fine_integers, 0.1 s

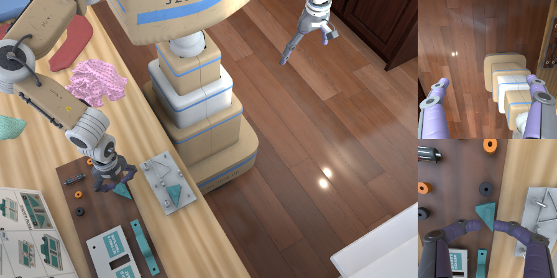R 374 -423 770, 0 1 -100, 0 100 1, 16, tips 0 -16 130, 0 16 130. L 357 200 972, 0 0 -100, 0 -100 0, 126, tips 0 75 146, 0 -74 147. Base. Camera 885 -406 1778, -44 24 -86, 50 87 -1
37352,-42292,77031,4,31394,103,1576,0,-1634,13026,0,1602,13035,35661,19962,97177,-31411,-9,35,12610,0,7456,14602,0,-7401,14657,0,0,0

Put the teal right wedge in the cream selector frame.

37330,-42211,75939,5,31396,88,1600,0,-1629,13033,0,1613,13028,35688,19970,97159,-31425,-9,39,12610,0,7456,14602,0,-7401,14657,-3,-11,2
